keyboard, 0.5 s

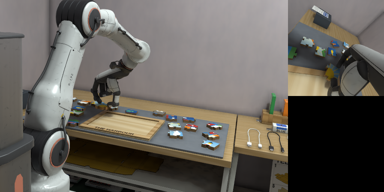R -140 382 1330, -2 100 1, -77 -2 64, 23, tips 24 37 155, 24 98 157, 9 64 89, -14 61 79, -31 60 72. Base. Camera 434, 2 24 97, 100 -8 0

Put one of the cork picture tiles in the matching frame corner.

> d26 f11 w1 q19 x15
